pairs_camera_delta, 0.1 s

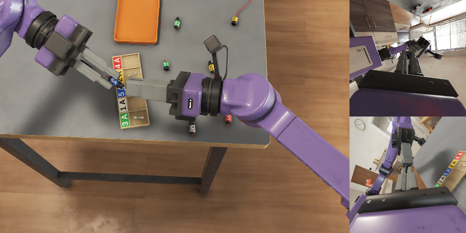R -71 -52 675, -98 -12 15, 18 -39 90, 4. L -115 -68 677, 81 58 9, 58 -81 -10, 11. Camera 769, 0 -36 -93

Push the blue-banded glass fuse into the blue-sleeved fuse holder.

R: position x=-5 y=-4 z=-1 grip=+1 | L: position x=+0 y=+0 z=+0 grip=-11
